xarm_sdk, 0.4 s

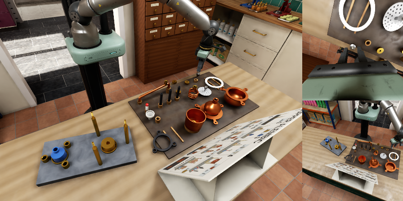R 495 501 66, 0 0 -100, 50 -86 0, 29. Base. Camera 1053 -181 588, -61 39 -69, 51 86 4
arm.set_servo_cartesian([495.2, 501.5, 65.8, 179.9, -0.2, 30.2])
arm.set_gripper_position(225)
base.move(0.0, 0.0, 0.0)

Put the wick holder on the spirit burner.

arm.set_servo_cartesian([495.4, 501.7, 66.4, 179.9, -0.3, 30.2])
arm.set_gripper_position(255)
